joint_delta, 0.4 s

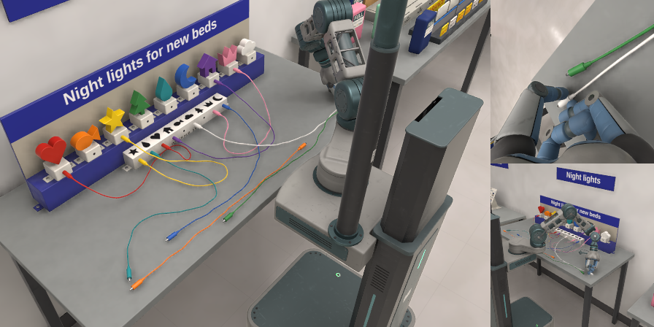R joints 68 -37 48 94 42 45 -65, 330 -485 7, -45 -28 -85, 88 1 -47, 3, tips 0 -22 156, -16 0 128, 0 0 145, 22 0 96. Torso joints 575. Base. Camera -391 924 1056, 49 -56 -67, -75 -66 0

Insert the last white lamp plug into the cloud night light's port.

R536416416546497498456497t500512499i499500499m500490493r501500502
